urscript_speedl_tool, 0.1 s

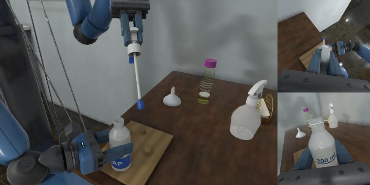R -43 349 374, 86 11 50, 50 0 -87, 56. L -14 96 459, 11 78 -62, -97 -5 -23, 21. Base. Camera 444, 0 47 88, 100 0 0

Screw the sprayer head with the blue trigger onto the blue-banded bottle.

speedl(in_tool([0.060, 0.013, -0.003, -0.08, -0.02, -0.06]), a=5) # right
rq_move(125) # right
speedl(in_tool([0.000, 0.000, 0.000, 0.00, 0.00, 0.00]), a=5) # left
rq_move(255) # left
set_base([0.000, 0.000, 0.00])
